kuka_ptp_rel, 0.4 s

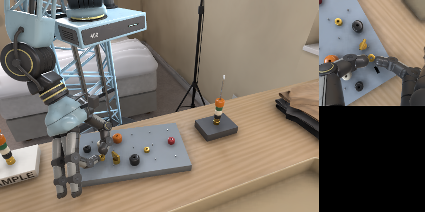R joints 28 43 -22 124 -83 -41 116, 558 -338 50, 50 14 -85, 34 -94 5, 10, tips 0 -18 158, 30 114 165, 0 15 160, -30 111 168. Torso joints 511. Camera 929 -522 466, -56 61 -56, 75 66 -2

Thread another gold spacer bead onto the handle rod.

PTP_REL {A1 -6.16, A2 -7.49, A3 1.39, A4 5.31, A5 3.85, A6 5.87, A7 4.54}
GRIP(0.0)
SET_index({index_x 0.0, index_y -9.7, index_z 5.9})
SET_ring({ring_x 0.0, ring_y -7.5, ring_z 3.8})
